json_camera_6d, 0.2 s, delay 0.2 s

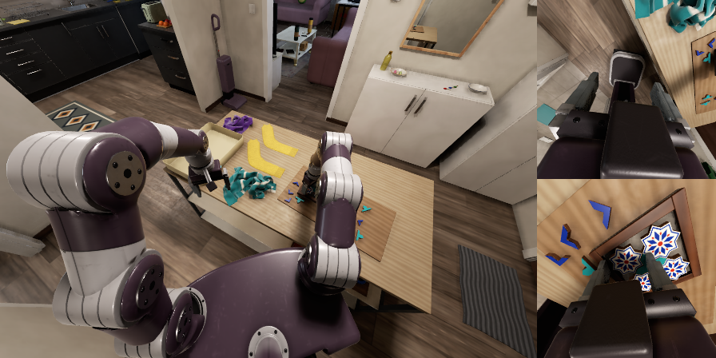R 225 52 991, 0 59 81, 81 -48 35, 66. L -198 36 647, 0 59 81, 96 -24 17, 94. Base. Camera 876, 0 -59 -81
{"right": {"position": [0.225, 0.052, 0.991], "rotation": [-0.592, -0.650, 0.476, 0.806, -0.476, 0.352], "gripper": 0.066}, "left": {"position": [-0.198, 0.036, 0.647], "rotation": [-0.293, -0.770, 0.567, 0.956, -0.236, 0.174], "gripper": 0.094}, "base": [0.000, 0.000, 0.000]}

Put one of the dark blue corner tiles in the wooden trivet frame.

{"right": {"position": [0.217, 0.047, 0.983], "rotation": [-0.599, -0.646, 0.473, 0.801, -0.481, 0.357], "gripper": 0.065}, "left": {"position": [-0.198, 0.036, 0.647], "rotation": [-0.293, -0.770, 0.566, 0.956, -0.236, 0.173], "gripper": 0.094}, "base": [0.000, 0.000, 0.000]}
